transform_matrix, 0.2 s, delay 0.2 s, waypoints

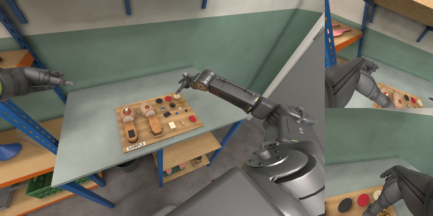R 587 -394 119, 42 46 -78, 74 -68 0, 61, tips 13 -11 103, 13 89 104, 5 37 63, -9 33 56, -18 33 50. L 515 53 359, 19 -82 -55, -92 -34 18, 81, tips 13 10 103, 18 -89 104, 3 -89 105, -11 -90 102, -24 -88 86. Camera 124 -39 561, 60 -33 -73, -48 -88 0
right matrix: 0.531 0.737 0.419 0.587 0.577 -0.676 0.457 -0.394 0.620 -0.001 -0.784 0.119; gripper: 0.061; thumb: 0.013 -0.011 0.103; index: 0.013 0.089 0.104; middle: 0.005 0.037 0.063; ring: -0.009 0.033 0.056; little: -0.018 0.033 0.050
left matrix: 0.329 -0.924 0.195 0.515 -0.470 -0.339 -0.815 0.053 0.819 0.176 -0.545 0.359; gripper: 0.081; thumb: 0.013 0.010 0.103; index: 0.018 -0.089 0.104; middle: 0.003 -0.089 0.105; ring: -0.011 -0.090 0.102; little: -0.024 -0.088 0.086

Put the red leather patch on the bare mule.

right matrix: 0.530 0.740 0.415 0.601 0.583 -0.673 0.455 -0.379 0.616 0.001 -0.788 0.094; gripper: 0.046; thumb: 0.013 0.001 0.104; index: 0.013 0.077 0.105; middle: 0.005 0.037 0.062; ring: -0.009 0.033 0.055
left matrix: 0.329 -0.924 0.196 0.515 -0.469 -0.339 -0.816 0.053 0.820 0.176 -0.545 0.359
